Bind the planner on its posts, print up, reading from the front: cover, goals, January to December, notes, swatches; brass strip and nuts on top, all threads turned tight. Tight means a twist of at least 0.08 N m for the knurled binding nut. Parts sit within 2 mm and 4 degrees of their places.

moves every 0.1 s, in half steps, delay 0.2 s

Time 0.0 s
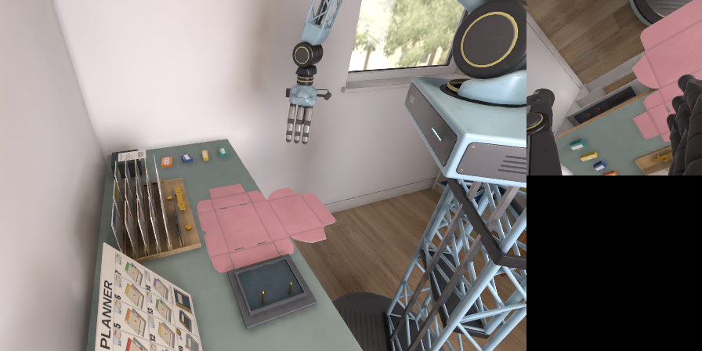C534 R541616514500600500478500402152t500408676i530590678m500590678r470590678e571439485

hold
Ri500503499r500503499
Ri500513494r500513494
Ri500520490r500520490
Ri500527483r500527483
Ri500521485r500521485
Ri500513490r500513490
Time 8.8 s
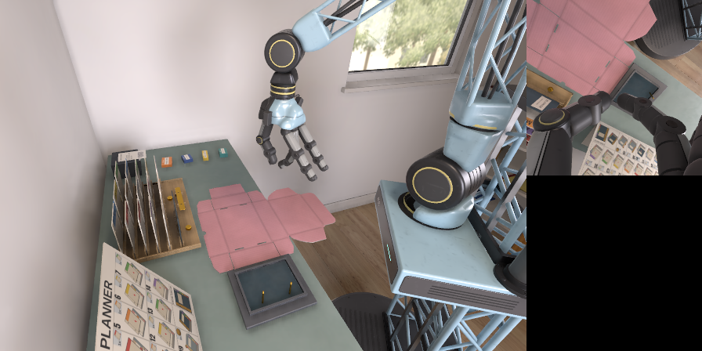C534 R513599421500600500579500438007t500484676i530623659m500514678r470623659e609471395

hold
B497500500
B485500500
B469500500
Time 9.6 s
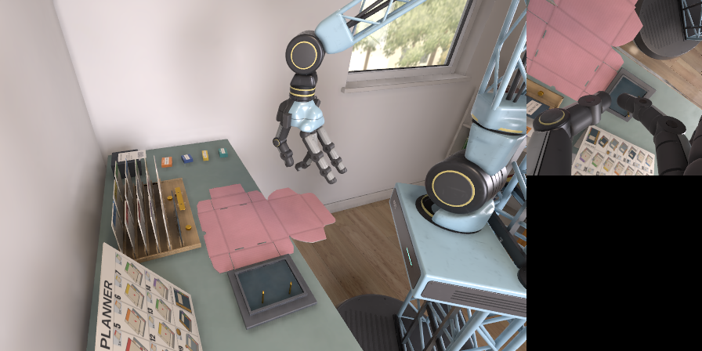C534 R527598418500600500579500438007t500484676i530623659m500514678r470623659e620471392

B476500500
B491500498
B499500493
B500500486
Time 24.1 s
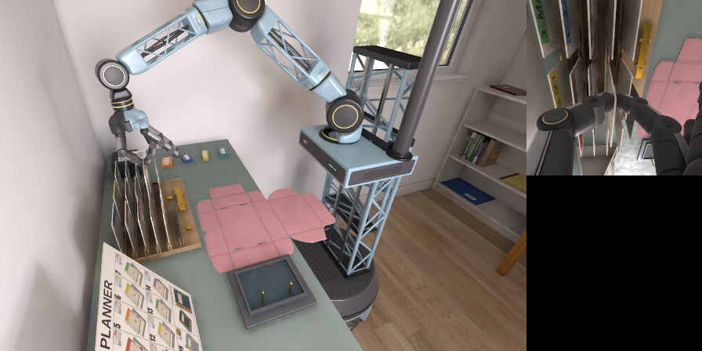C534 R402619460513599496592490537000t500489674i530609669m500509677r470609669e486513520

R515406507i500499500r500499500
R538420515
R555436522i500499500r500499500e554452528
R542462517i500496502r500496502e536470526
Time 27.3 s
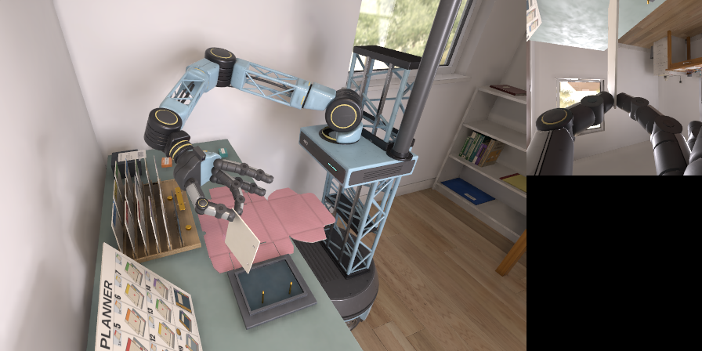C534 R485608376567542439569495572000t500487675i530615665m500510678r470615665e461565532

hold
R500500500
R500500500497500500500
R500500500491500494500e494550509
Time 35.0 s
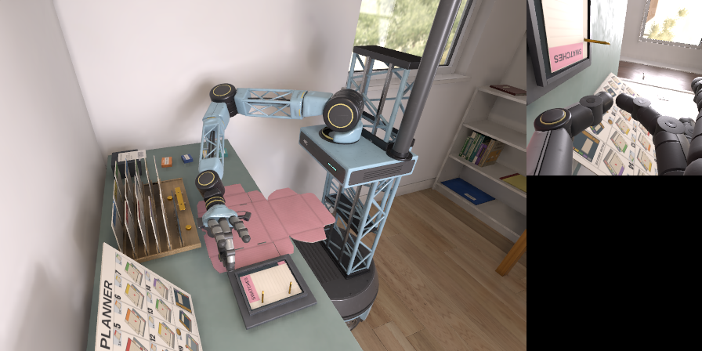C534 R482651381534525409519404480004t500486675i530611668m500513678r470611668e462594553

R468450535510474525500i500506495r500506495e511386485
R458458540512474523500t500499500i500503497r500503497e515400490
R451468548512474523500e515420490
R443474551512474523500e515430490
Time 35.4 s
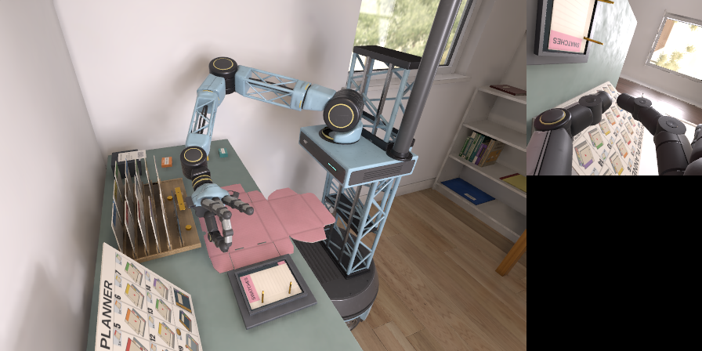C534 R476640388543540419540411478006t500485676i530623658m500514678r470623658e464569550

R436480555512474523500e513440488
R433482558512472523500
R432486559512472523500
R432486559512474523500
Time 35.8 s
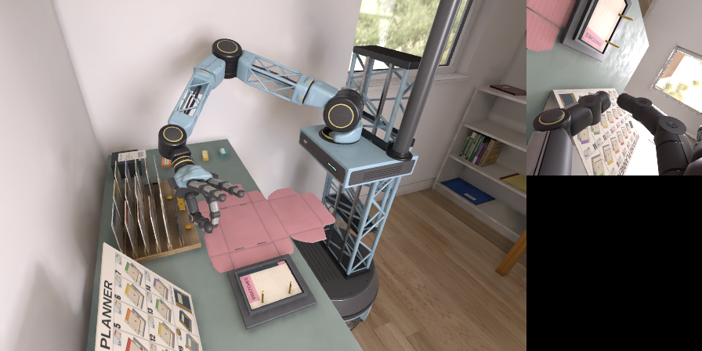C534 R464635399549554432559422481006t500484676i530624657m500514678r470624657e467557548

R432486559513474525500
R432486559513474525500
R433488558513474525500
R433488558512474523500
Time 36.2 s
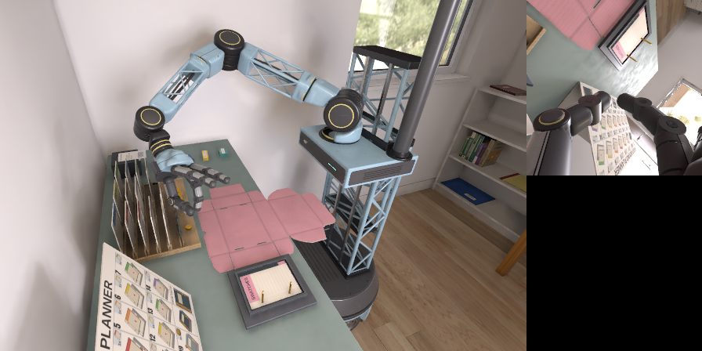C534 R451632411550566444573433487006t500484676i530624657m500514678r470624657e469551546

R433486558512474523500
R432488559513474525500
R433488561511474526500
R434488559511474526500
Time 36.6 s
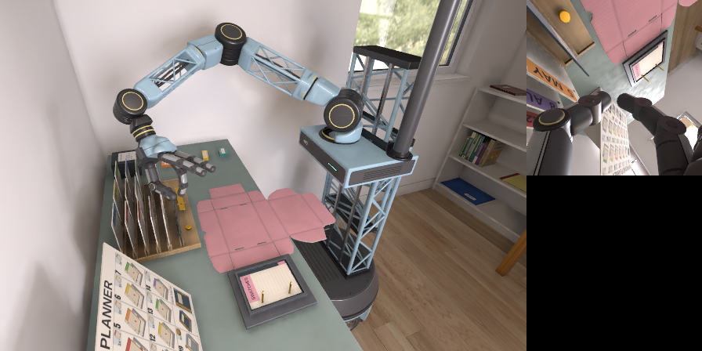C534 R435629425546580461586450499006t500484676i530624657m500514678r470624657e470544542

R433488561513476525500
R433488558513476525500e501494492
R433488558513474525500e501498494
R433492561513474525500
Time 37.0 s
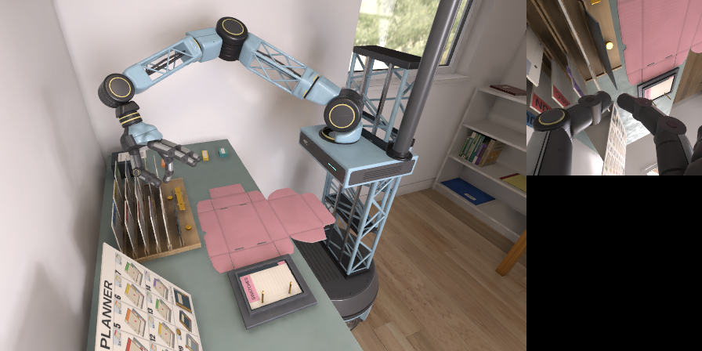C534 R422626437537589474593464510007t500484676i530624657m500514678r470624657e471541540

R430492557513474525500
R425498554511476526500
R416512541511478522500
R413526526508482519500
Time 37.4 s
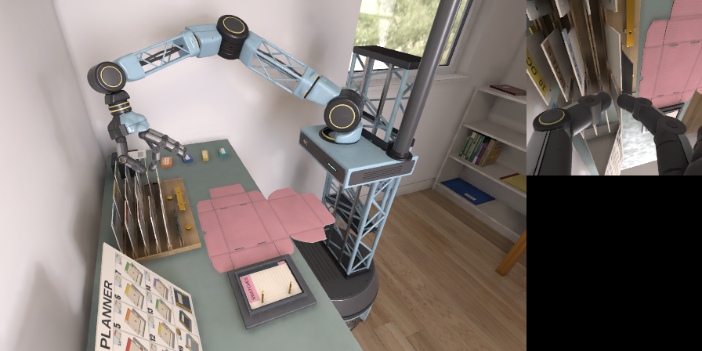C534 R408623449524596488594479526007t500484676i530624657m500514678r470624657e472540538

R426538504505490511500
R447538491
R471526491
R489512495
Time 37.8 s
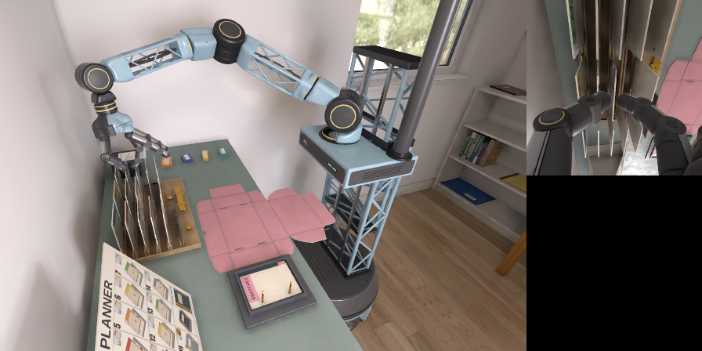C534 R389628455514599495592489537007t500484676i530624657m500514678r470624657e467546530

hold
hold
hold
hold
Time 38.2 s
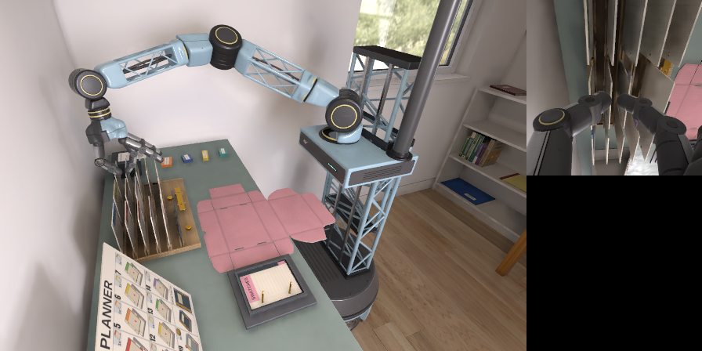C534 R387630454513599496592489537007t500484676i530624657m500514678r470624657e466547529

R500516497e495512503
R499532496e492520503
R498542497e491522501
R500538497
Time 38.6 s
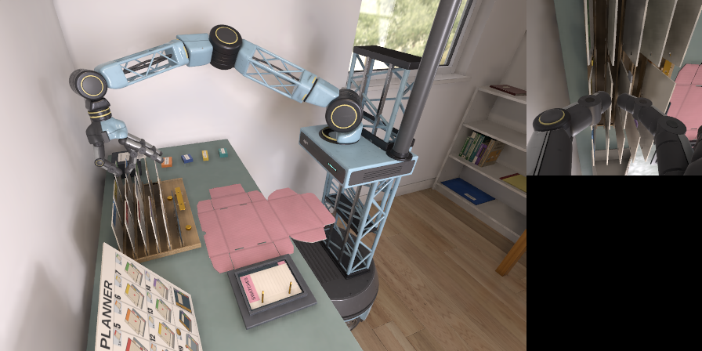C534 R387632454513599496592490537007t500484676i530624657m500514678r470624657e466549530

R502530499
R501522502
R501512502
hold
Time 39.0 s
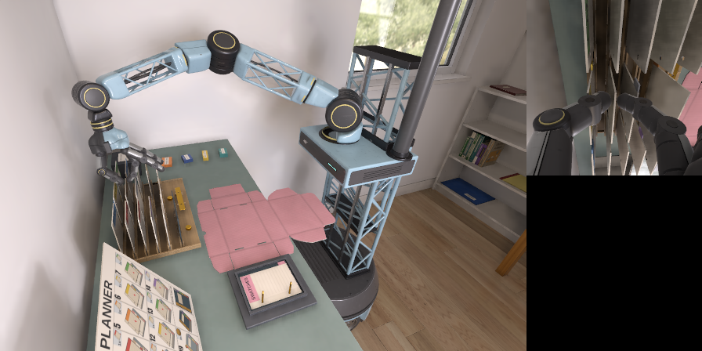C534 R386640453513599496592489537006t500484676i530624657m500514678r470624657e464552530

hold
Rt500498501
Rt500500501m500499501
R498504501t500503501m500496501
R498506501t500504500m500495500
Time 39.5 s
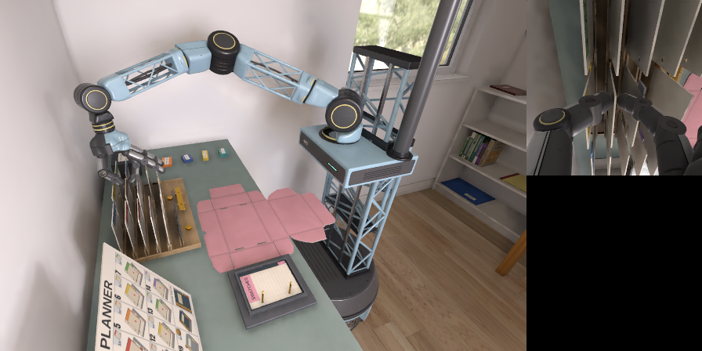C534 R386640453513599495592490537005t500485675i530624657m500514678r470624657e465552530

R500506500t500504500m500494499
R500502500t500502499m500494497
R500496500t500508496i500495504m500483492r500495504
R500488500t500515492i500493506m500474486r500493506
R500466500t500517491i500492506m500472485r500492506
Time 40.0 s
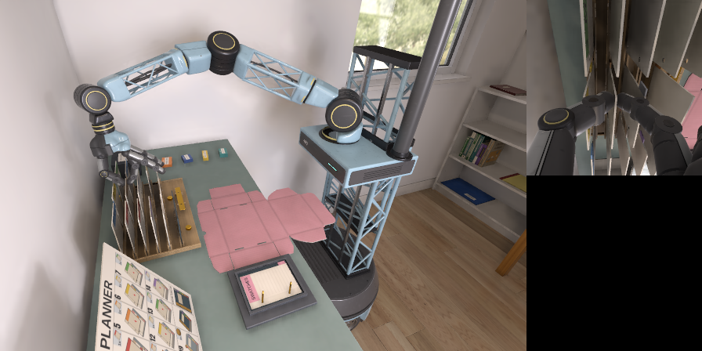C534 R386641453513599495592490537000t500488676i530624657m500510678r470624657e464552530

R500444500i500492506r500492506
R500422500i500492506r500492506
R500408500i500492505r500492505e513468493
R500402500i500492505r500492505
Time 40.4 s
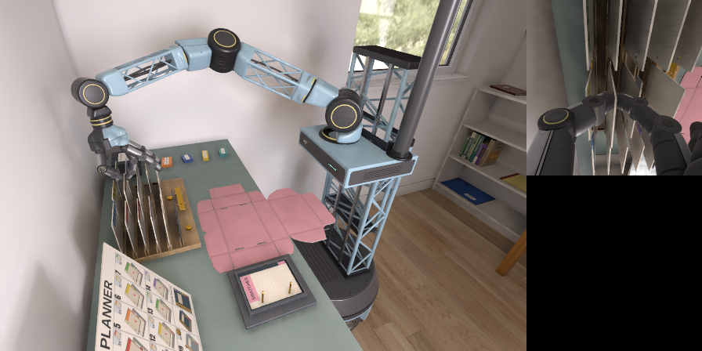C534 R386634453513599495592490537000t500490675i530616664m500509678r470616664e466549529

R501402502i500492505r500492505
R507402503i500492505r500492505
R516404506i500492504r500492504
R539418514i500492504r500492504e530452521
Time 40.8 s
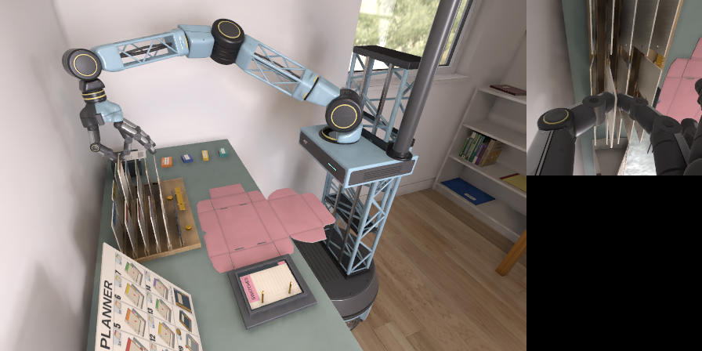C534 R386611453513599495592490537000t500490675i530605671m500509678r470604671e470539527

R555436522e535452542
R542464517
R516488506
hold
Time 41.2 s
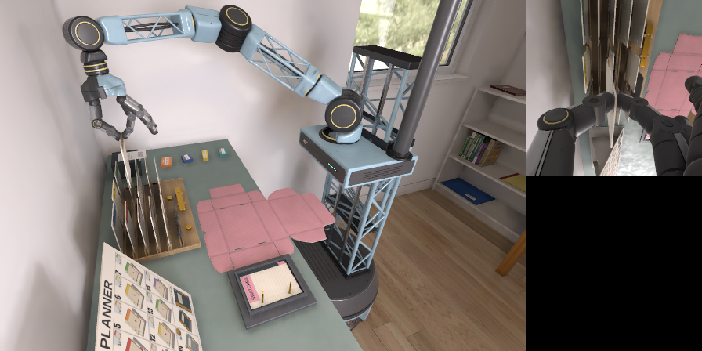C534 R394597456512599496593490537000t500490675i530596675m500509678r470596675e475531532

R498500501
hold
R500500500
R516500484495498496500t500512495i500498501m500480490r500499501
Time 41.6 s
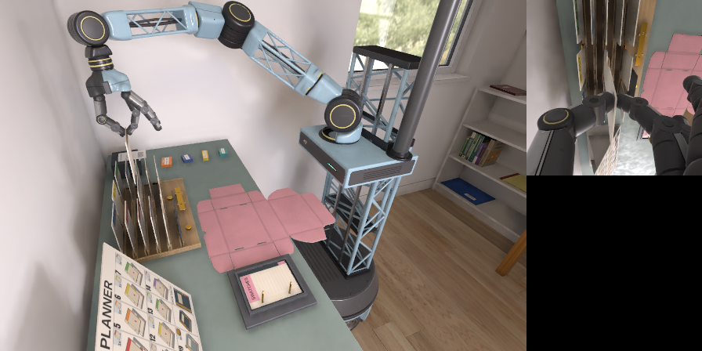C534 R396595457513599496592490537000t500490675i530595676m500509678r470595676e476529533

R548496458486496491500t500508496m500485493
R572494439479494488500t500506498m500488495
R577494432475492486500t500505498m500491496r500499500
R577494432474492484500t500504499i500501500m500493497
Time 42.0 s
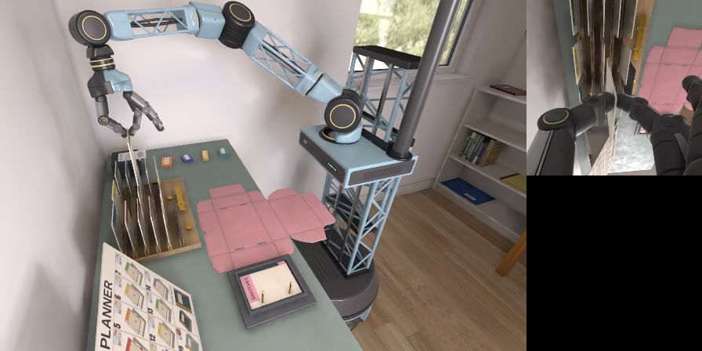C534 R402595451517598490591488539000t500489675i530594677m500509678r470595677e477529535

R574496432474492484500t500503499i500503498m500494498r500503498e494522526
R577496432474492484500i500506497m500495498r500506497e490526524
R577496432476492483500t500502499i500508496m500496498r500509496e489528523
R577494432476492483500i500509495r500509495
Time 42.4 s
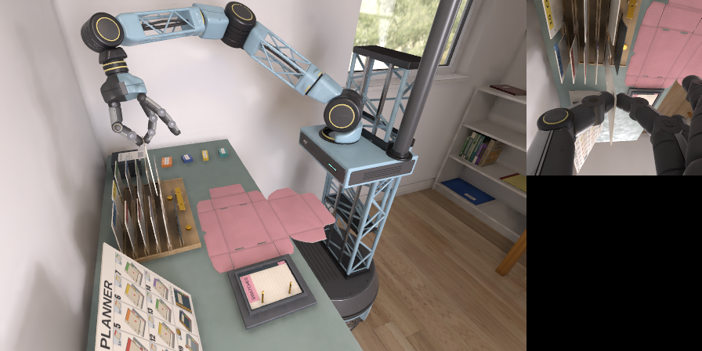C534 R417594438526593476588487546000t500488675i530595676m500510678r470595676e477530539

R577496430474492484500i500509495r500509495
R577496430473494483500i500508496m500497499r500507496
R577496432473494483500i500506496r500506496
R576496431474492484500t500502499i500504497r500505497
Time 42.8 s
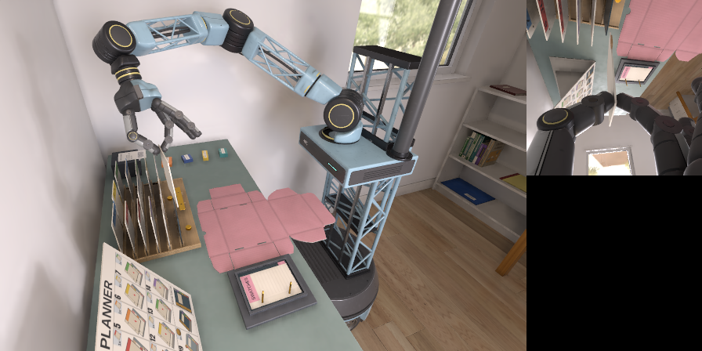C534 R433593423538585463584486553000t500488676i530605671m500510678r470605671e475535543

R576496431474492484500i500503498
R576496431474492484500i500503498r500503498
R576498431474492484500i500502499
R577502430474494484500i500502499r500502499
